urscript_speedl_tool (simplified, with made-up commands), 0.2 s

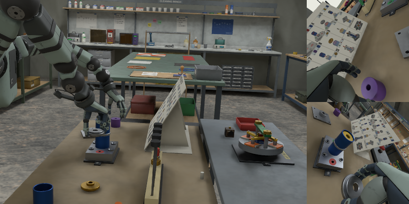R -176 355 1153, -1 100 0, 68 1 73, 51, tips 12 8 104, 20 71 105, 5 72 105, -8 36 47. L -164 437 1723, 0 100 -1, -84 0 55, 63, tips 13 -2 104, 20 -77 105, 6 -77 105, -9 -34 55. Base. Camera 502, 1 21 98, 100 -4 0

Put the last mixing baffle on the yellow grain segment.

right: speedl(in_tool([0.086, 0.103, -0.040, -0.03, -0.02, -0.07]), a=5)
right: rq_move(139)
right: set_thumb([0.000, 0.000, 0.000])
right: set_index([0.000, 0.000, 0.000])
right: set_middle([0.000, 0.000, 0.000])
right: set_ring([0.000, 0.000, 0.000])
left: speedl(in_tool([0.000, 0.000, 0.000, 0.00, 0.00, 0.00]), a=5)
left: rq_move(57)
left: set_thumb([0.000, 0.000, 0.000])
left: set_index([0.000, 0.000, 0.000])
left: set_middle([0.000, 0.000, 0.000])
left: set_ring([0.000, 0.000, 0.000])
set_base([0.000, 0.000, 0.00])
